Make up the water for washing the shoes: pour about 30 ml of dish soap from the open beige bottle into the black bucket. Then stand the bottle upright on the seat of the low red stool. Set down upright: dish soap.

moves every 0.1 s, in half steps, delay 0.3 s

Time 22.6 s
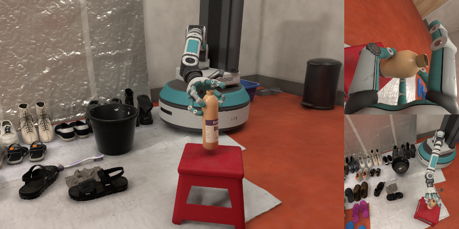C518 R531576501526539412404502473052t500466645i589471645m517528645r482531645l411471645e526523654

hold
R497502501
hold
hold
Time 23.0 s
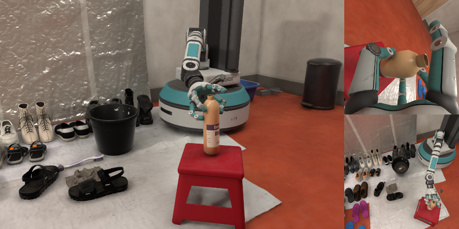C518 R531579500525539411404502473052t500466645i589471645m517528645r482531645l411471645e526527653

Rt500528486m490479490r513477489
hold
R496488505502500501500
R490466513
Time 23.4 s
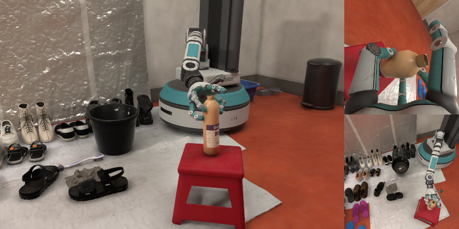C518 R531579500525539411404502473052t500466645i589471645m517528645r482531645l411471645e526527653

R474456528
R456462550500504500500
R440474567500510500500
R432486579502512501500
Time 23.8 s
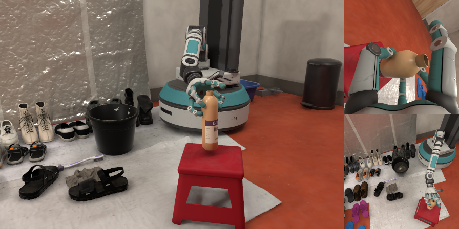C518 R530574502525539412404502473052t500466645i589471645m517528645r482531645l411471645e526524654

R429500582503512499500
R426504583501514498500
R426504583501516498500
R428502584502516495500
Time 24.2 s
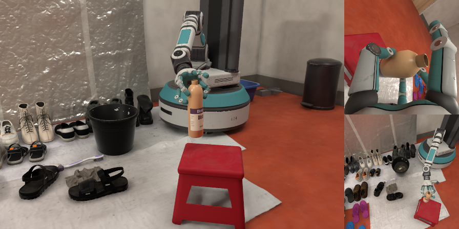C518 R516569517519539410402501480052t500466645i589471645m517528645r482531645l411471645e522506664

R429504582502516490500
R427504581502520486500
R427502581501522483500
R427502581502522481500
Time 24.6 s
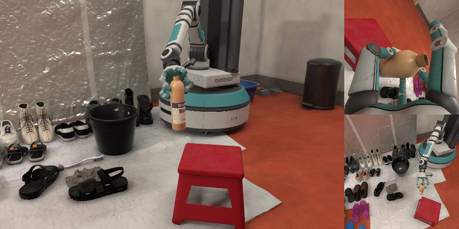C518 R500569536509539408400505492052t500466645i589471645m518528645r482531645l411471645e518493675

R427502581501522478500
R428502579498524475500
R428502579496524474500
R427502581496524474500
